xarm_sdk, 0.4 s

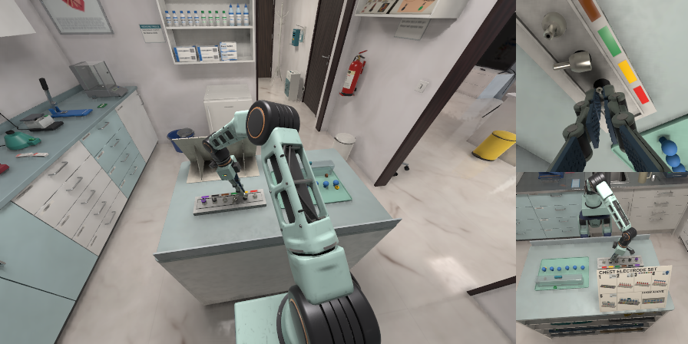R 557 117 936, -10 -30 -95, 96 -28 -1, 7. Base. Camera 2 122 1571, 72 -11 -68, -16 -99 0
arm.set_servo_cartesian([557.3, 117.2, 936.3, -179.6, 18.3, 73.6])
arm.set_gripper_position(42)
base.move(0.0, 0.0, 0.0)

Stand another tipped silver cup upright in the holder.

arm.set_servo_cartesian([555.0, 110.8, 939.5, -179.2, 2.0, 74.1])
arm.set_gripper_position(0)
base.move(-0.1, 0.0, 0.0)
